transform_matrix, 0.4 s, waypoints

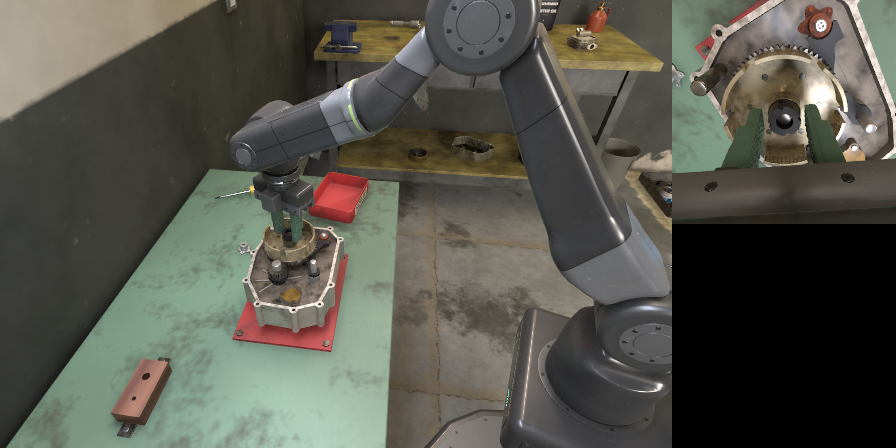R 638 -33 150, 0 0 -100, -99 16 0, 35. Camera 278 477 676, 34 -69 -64, -90 -43 -1
matrix: -0.160 -0.987 -0.004 0.638 -0.987 0.160 0.002 -0.033 -0.001 0.005 -1.000 0.150; gripper: 0.035

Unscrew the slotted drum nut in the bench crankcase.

matrix: -0.846 -0.533 -0.004 0.637 -0.533 0.846 -0.003 -0.034 0.005 0.000 -1.000 0.150
